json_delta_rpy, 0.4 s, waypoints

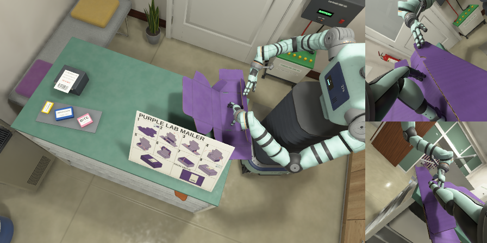R 409 -130 884, 17 30 -94, 45 83 34, 24, tips 46 87 63, 22 118 85, 9 130 84. L 515 40 892, 18 -2 -98, -2 100 -2, 81, tips 12 12 103, 18 -89 104, 3 -91 105. Base. Camera 872 575 2101, -8 -38 -92, -100 1 8

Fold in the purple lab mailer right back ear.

{"right": {"position": {"x": 4.3, "y": -0.5, "z": -2.4}, "rotation": {"roll": 0.0, "pitch": 0.2, "yaw": -0.6}, "grip": 0.33, "index": {"index_x": 0.2, "index_y": 2.3, "index_z": -3.2}, "middle": {"middle_x": -12.0, "middle_y": 4.8, "middle_z": -8.2}}, "left": {"position": {"x": -0.2, "y": 1.3, "z": -10.9}, "rotation": {"roll": 0.5, "pitch": 0.5, "yaw": -0.1}, "grip": 0.91, "thumb": {"thumb_x": 5.7, "thumb_y": -5.3, "thumb_z": 2.3}, "index": {"index_x": -1.0, "index_y": 0.0, "index_z": 0.0}, "middle": {"middle_x": 2.8, "middle_y": 3.0, "middle_z": 1.0}}}
